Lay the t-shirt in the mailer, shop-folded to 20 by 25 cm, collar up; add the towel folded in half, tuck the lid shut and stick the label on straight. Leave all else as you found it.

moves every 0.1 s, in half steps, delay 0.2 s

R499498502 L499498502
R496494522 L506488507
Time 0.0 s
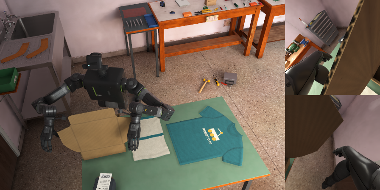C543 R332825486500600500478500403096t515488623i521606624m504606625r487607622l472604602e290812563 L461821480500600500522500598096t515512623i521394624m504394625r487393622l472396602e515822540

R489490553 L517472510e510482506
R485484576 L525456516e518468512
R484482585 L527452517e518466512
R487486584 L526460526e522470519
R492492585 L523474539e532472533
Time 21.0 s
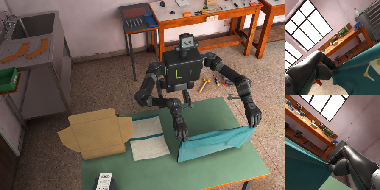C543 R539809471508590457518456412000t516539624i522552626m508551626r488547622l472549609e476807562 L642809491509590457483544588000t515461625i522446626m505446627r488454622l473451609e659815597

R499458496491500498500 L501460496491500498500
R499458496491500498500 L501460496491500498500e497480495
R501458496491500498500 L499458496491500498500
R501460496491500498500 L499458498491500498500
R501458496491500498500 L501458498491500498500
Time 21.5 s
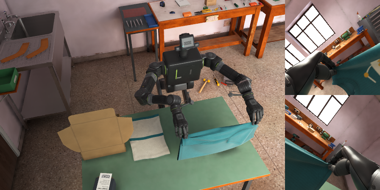C543 R539798469510586450517449416000t516539624i522552626m508551626r488547622l472549609e478803562 L642798489510586450484551584000t515461625i522446626m505446627r488454622l473451609e658810596

R501458496491500498500 L501458496491500498500
R501458496491500498500 L501458496491500498500
R501460498491500498500 L499458496491500498500
R499460496491500498500 L501460496492500500500
R499460496491500498500 L501460496492500500500
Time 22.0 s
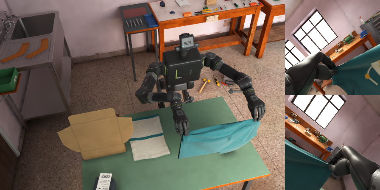C543 R540788467511582444516443419000t516539624i522552626m508551626r488547622l472549609e479799562 L642788487511582444484557581000t515461625i522446626m505446627r488454622l473451609e657806595

R501460496491500498500 L501460498491500498500
R502472499 L500474500
R501488502
L501496502
hold
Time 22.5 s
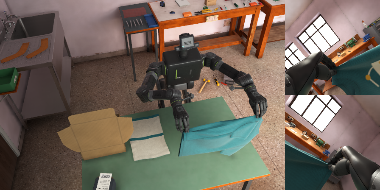C543 R540780466512579440516438423000t516539624i522552626m508551626r488547622l472549609e481796562 L642780486512579439485562577000t515461625i522446626m505446627r488454622l473451609e655804594

hold
hold
hold
L499498504
hold
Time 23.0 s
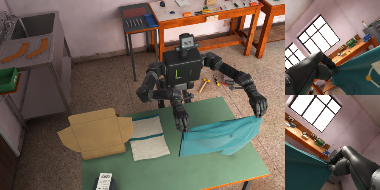C543 R540780466512579440516438423000t516539624i522552626m508551626r488547622l472549609e481796562 L642780485512579439485562577000t515461625i522446626m505446627r488454622l473451609e655804594

hold
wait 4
R500504494 L500504494
R504512484 L502510485
R504518476 L504518478
R503518479 L504518478
